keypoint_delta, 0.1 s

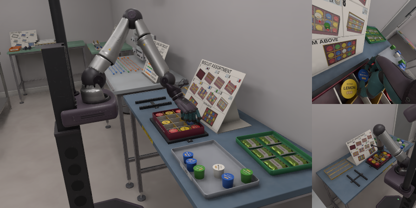R 127 575 1295, 4 100 4, 70 0 -71, 21, tips 16 21 107, 17 71 108, 6 44 67, -10 42 60, -22 40 55. Base. Camera 1460, -3 34 94, 100 7 0

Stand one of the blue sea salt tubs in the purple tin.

R500500500503500497497500503t500501500i500499500m500500500r500500499l500500500
